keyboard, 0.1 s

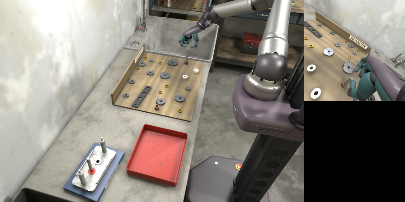R 222 718 1235, -3 98 -17, -98 0 19, 14, tips 17 26 106, 17 68 108, 6 43 74, -10 41 66, -22 39 59. Base. Camera 1697, 1 68 73, 100 -1 0

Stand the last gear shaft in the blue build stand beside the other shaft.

> f5
